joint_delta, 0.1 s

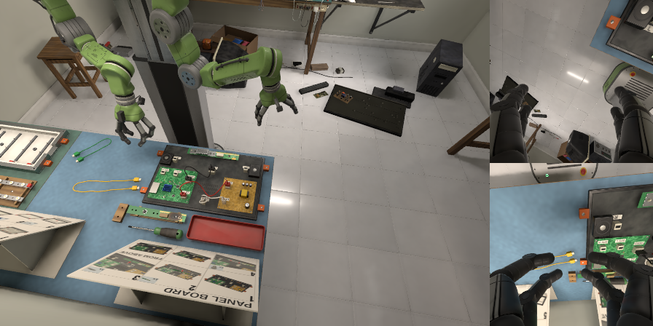R joints -54 -54 76 75 19 -105 0, 317 18 143, 31 -1 -95, 5 100 1, 44, tips 18 -30 130, 18 30 131, -18 23 147, -18 -23 146. L joints 72 -16 23 114 44 -146 92, 126 523 176, -17 20 -96, 35 -90 -25, 126, tips 18 74 147, 18 -74 147, -18 -74 147, -18 74 147. Torso joints 812. Base. Camera 799 501 825, -55 -8 -83, -16 99 1

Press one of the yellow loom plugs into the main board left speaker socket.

R576544528432590445517499i500499499m500500500r500500499 L499499500500500499501500
